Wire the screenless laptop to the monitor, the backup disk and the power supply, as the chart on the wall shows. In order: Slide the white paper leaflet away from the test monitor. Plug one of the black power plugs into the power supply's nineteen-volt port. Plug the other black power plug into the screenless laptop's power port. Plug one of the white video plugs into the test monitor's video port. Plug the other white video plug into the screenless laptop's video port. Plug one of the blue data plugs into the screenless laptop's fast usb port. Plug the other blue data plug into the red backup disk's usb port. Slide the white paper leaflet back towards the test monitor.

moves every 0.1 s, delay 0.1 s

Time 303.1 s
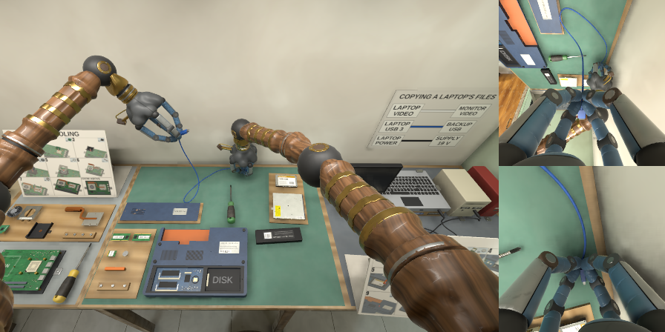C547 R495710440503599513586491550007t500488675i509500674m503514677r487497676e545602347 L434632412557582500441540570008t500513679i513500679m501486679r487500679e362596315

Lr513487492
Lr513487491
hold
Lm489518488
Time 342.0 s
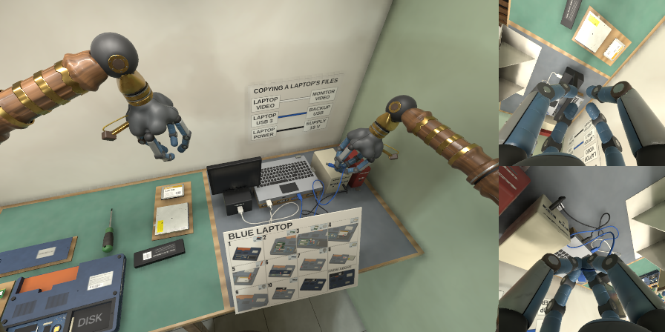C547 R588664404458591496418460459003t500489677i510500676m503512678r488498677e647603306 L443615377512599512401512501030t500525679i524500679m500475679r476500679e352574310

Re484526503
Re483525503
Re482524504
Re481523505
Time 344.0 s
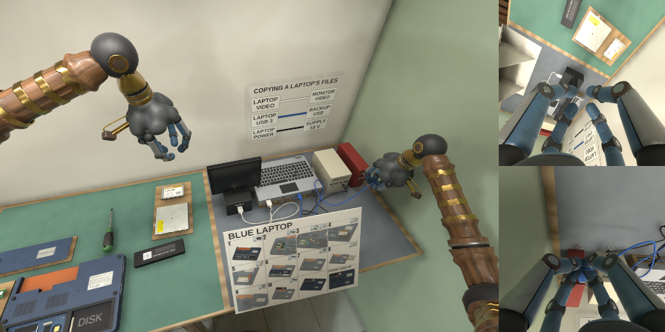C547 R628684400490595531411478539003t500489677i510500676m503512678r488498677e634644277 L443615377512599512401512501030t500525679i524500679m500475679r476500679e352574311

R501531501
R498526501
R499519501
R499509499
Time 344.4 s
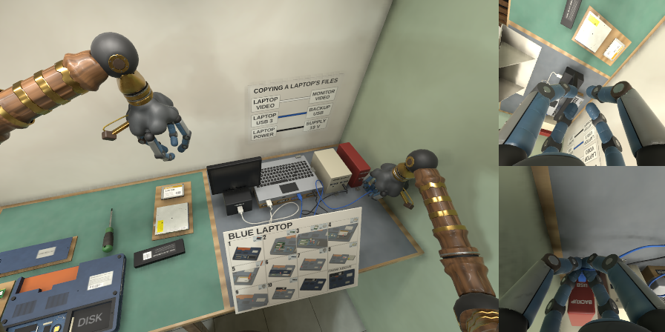C547 R630698401493594532412479543003t500489677i510500676m503512678r488498677e630648275 L443615377512599512401512501030t500525679i524500679m500475679r476500679e352574311

R499502499
hold
hold
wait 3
R500499499
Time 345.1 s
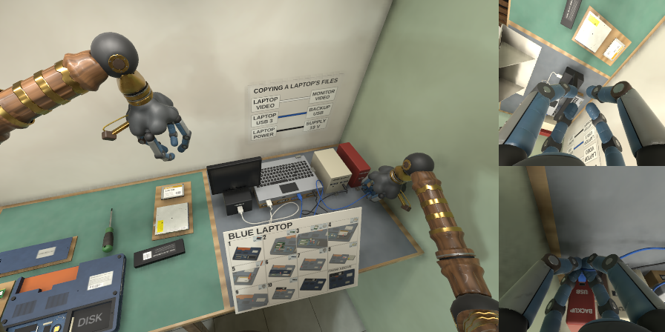C547 R630700401493594532412479543003t500489677i510500676m503512678r488498677e629649275 L443615377512599512401512501030t500525679i524500679m500475679r476500679e352574311

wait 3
R498498502500502499500
R496498504500503498500
R496498505500503498500
R496498505500502498500
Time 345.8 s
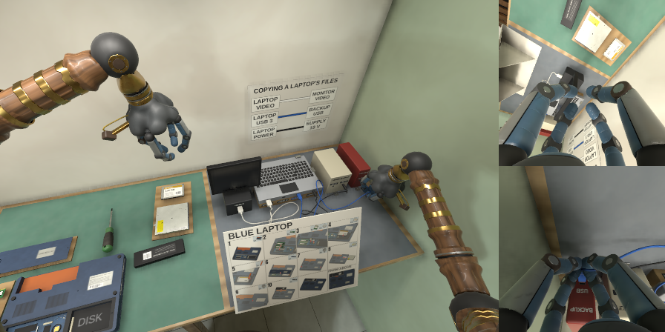C547 R630700402495594532413480545003t500489677i510500676m503512678r488498677e629649276 L443615377512599512401512501030t500525679i524500679m500475679r476500679e352574311

R497499504
R498501503
R500501502
R500501502
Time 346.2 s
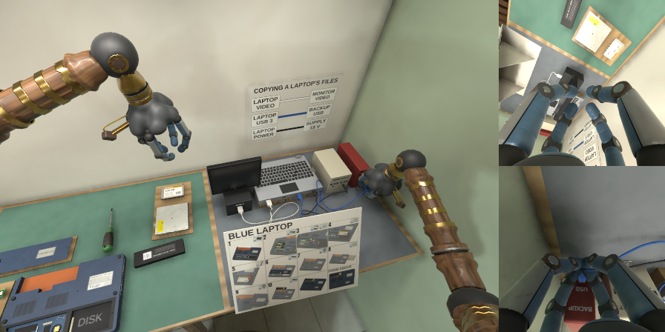C547 R629700405497595532413482547003t500489677i510500676m503512678r488498677e628649278 L443615377512599512401512501030t500525679i524500679m500475679r476500679e352574310

R499501503
R498501504t500498502i503501503m497502501r497502501
R498499505t500501500i499501500m497496498r504503498
R498498505t500507496i490501494m497487493r513503493
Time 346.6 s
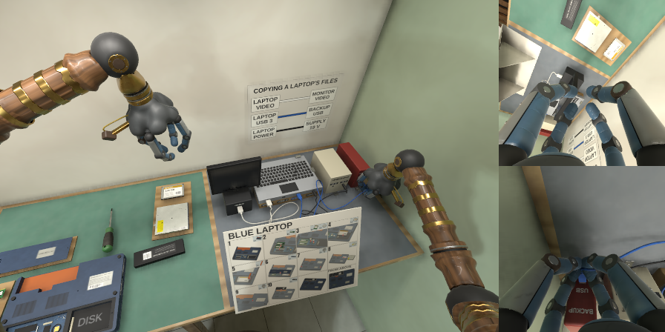C547 R628701406497595532413482547004t500488677i511499677m503512678r488497678e628648279 L443615377512599512401512501030t500525679i524500679m500475679r476500679e352574311

R497498504t500513492i482501488m496480488r520503488
R497498504t500512493i484501490m496483490r518503490
Rt500511494i485502491r517504490
Rm495485491r516504491
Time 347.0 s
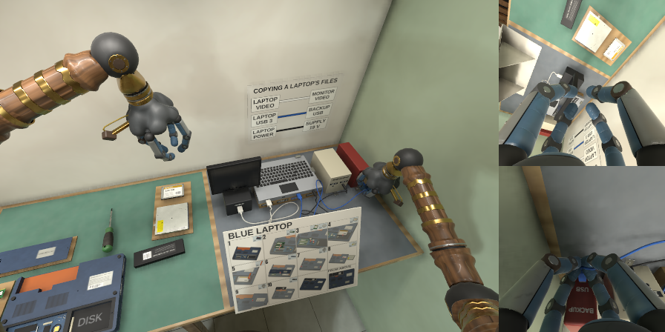C547 R628701407498595532413482547003t500488678i511498677m505510677r489496677e628648281 L443615377512599512401512501030t500525679i524500679m500475679r476500679e352574311

R498499502501500500500t500501500i501502501m495501501r500504500
Rt500505497i495502497m495494497r507504496
Rt500509494i488502493m495488493r513504492
Rt500501500i501502501m495503502r499505501
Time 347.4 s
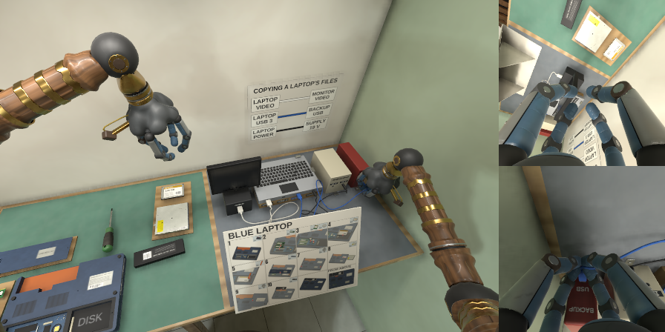C547 R628701407498595532414482547004t500487679i512498678m505510677r488496678e628648281 L443615377512599512401512501030t500525679i524500679m500475679r476500679e352574311

hold
Rm494504503r498506502
Rm493504502r499507501
Rm492504502r499508501
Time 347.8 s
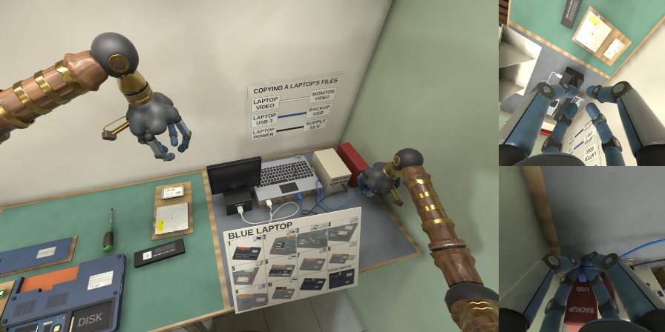C547 R628701407498595532414482547006t500486680i514497679m505511678r487496679e628648281 L443615377512599512401512501030t500525679i524500679m500475679r476500679e352574311

Rm491504502r499509501
Rm490504502r499509501
Rt500501499m489504502r499510500
Ri499502500r499510500
Rm488504502r499511500
Rm487505502
Rm486505502r499512500
Rm486505502
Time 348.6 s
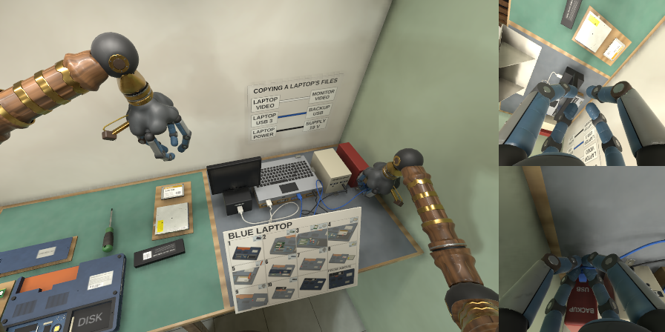C547 R628701407498595532414482547007t500486679i514498679m504512679r487497679e628648281 L443615377512599512401512501030t500525679i524500679m500475679r476500679e352574311

Rm486504501
R498498503t500501500m486503501r501511499
R498497503m485503501
R498496503r502511499
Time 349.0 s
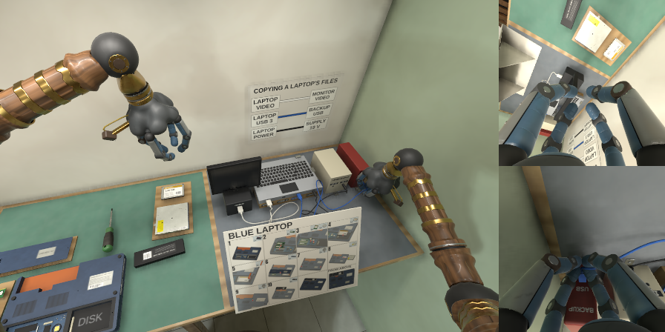C547 R628701407498595532414482547008t500486679i514499679m502514679r486499679e628648281 L443615377512599512401512501030t500525679i524500679m500475679r476500679e352574311

Rr502512499
R498497503m484502500
hold
Rm484502500
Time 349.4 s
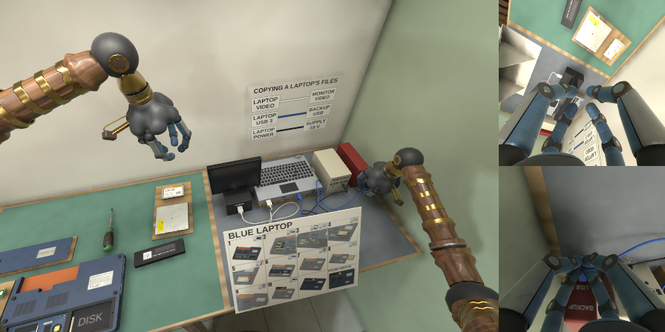C547 R628700407498595532414482547008t500487679i514499679m502514679r487500679e628648281 L443615377512599512401512501030t500525679i524500679m500475679r476500679e352574311

Rm483502500
Rm483501500r502512498
R498499505
R497499507m482501499
R497499508r502512498
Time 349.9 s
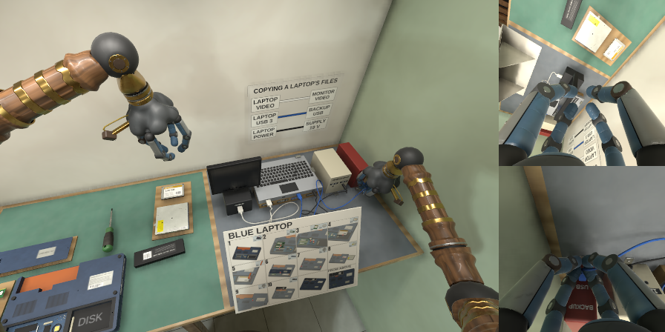C547 R628700408497595532414482547007t500487679i514499679m502513679r487499679e628647281 L443615377512599512401512501030t500525679i524500679m500475679r476500679e352574311

R497499509
R497499510m480502500
R496499511r501514499
Rm478503501
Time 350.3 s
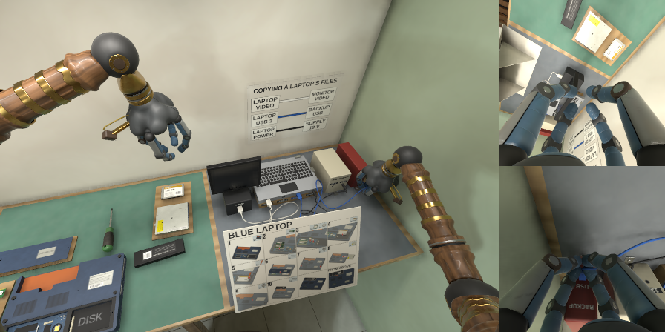C547 R628700409497595532413482547006t500486679i514498680m504511678r489497678e628647283 L443615378512599512401512501030t500525679i524500679m500475679r476500679e353574312

Rm477504501r500516500
R497499509m476505501r499517500
Rm475505501r499518500
Rm474506501r498518500
R497499507m473506501r498519500
R498499504m472507501
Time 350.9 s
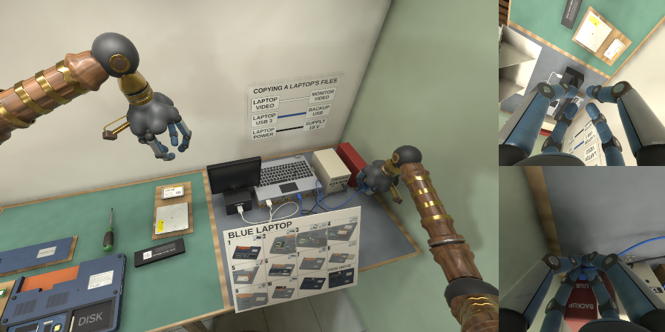C547 R628700409497595531414482547006t500486680i515498680m504511678r489497678e628647284 L443615378512599512401512501030t500525679i524500679m500475679r476500679e353574312

R499499501m471507501r498520500
R499499500r498520500
R499499500m472505501r499519500e502499499
R499499499m473504500e502498499
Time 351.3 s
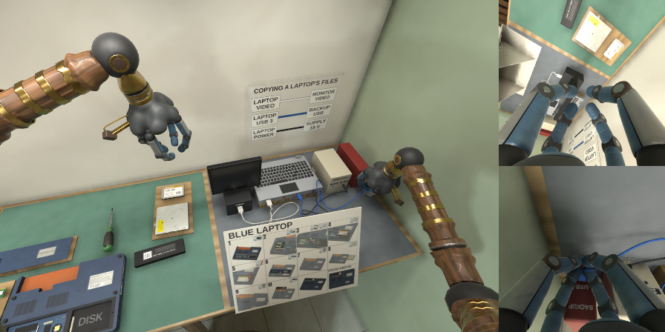C547 R628700407497595532413482547008t500487679i514500679m500514679r486500680e628648281 L443615378512599512401512501030t500525679i524500679m500475679r476500679e353574311

hold
Rm477502498r502515498
Rr504513497
Rm479501498
Rm479501497r504512496
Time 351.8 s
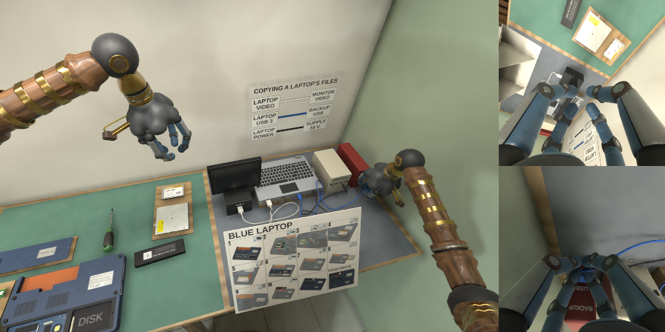C547 R628700406497595532413482547009t500487679i514500679m497516681r484504681e629648280 L443615377512599512401512501030t500525679i524500679m500475679r476500679e352574311

R498499505t500494500i505500500m480506497r498511496
R498499506t500488500i511500500m481513497r491510496
R498498506t500487500i513500500m482517497r487510497
R499497504t500492500m482519499r486509499
R499497503m484520501r486508501
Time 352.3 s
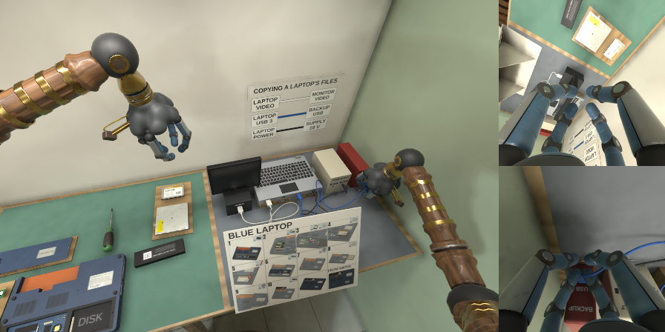C547 R628701406497595532413482547021t500477679i522500679m496517675r482504675e629648280 L443615377512599512401512501030t500525679i524500679m500475679r476500679e352574311

R499497502m484520503r486507503
R498497502m485519505r487506504
R498497502m486519507r492506504
R500499501m486513505r498500503
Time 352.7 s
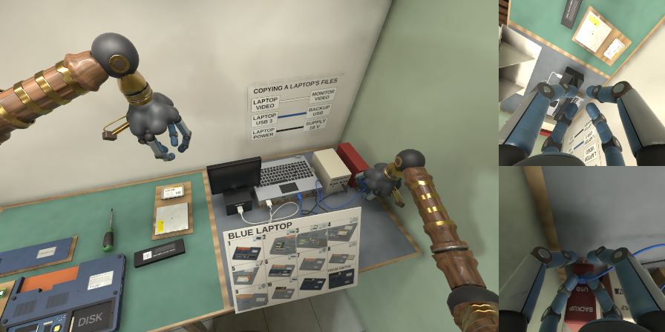C547 R628700406497595532413482546036t500474679i527500679m492529675r467509677e628648279 L443615377512599512401512501030t500525679i524500679m500475679r476500679e352574311

R500499499m494505503r501497503
Rm496502503r503495502
Rm499499502r507492500
Rm501497501r507493499
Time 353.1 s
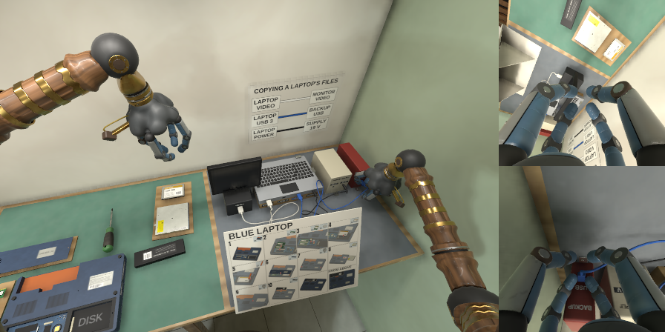C547 R628700405497594533413481546045t500473679i527500679m485537680r466508681e629648279 L443615377512599512401512501030t500525679i524500679m500475679r476500679e352574311

Rt500498500i501500500m503496499r504495498
Rt500493500i507500500m504501498r496498499
R501499498t500488500i512500500m505508498r489499500
Rt500489500i511500500m509509498r489499500
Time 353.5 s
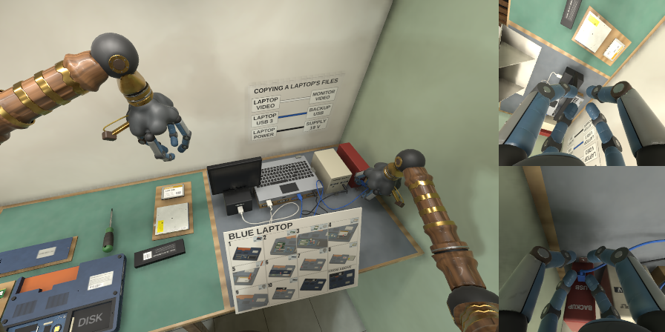C547 R628700406497594533413481546045t500471679i528500679m488535681r471501679e629648279 L443615377512599512401512501030t500525679i524500679m500475679r476500679e353574310

R500499497m510504499
Rm507499500
R500499498
Rm501498500
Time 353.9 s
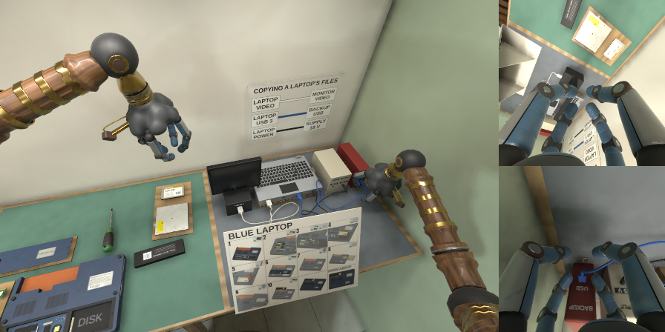C547 R629700405498594533413482547062t500460679i539500679m499542679r461500679e629648278 L443615377512599512401512501030t500525679i524500679m500475679r476500679e352574311

hold
hold
R500491497 L513502493497503500500t500504500i504500500m500496500r495500500
R500481496 L528505486494506500500t500506500i507500500m500494500r493500500
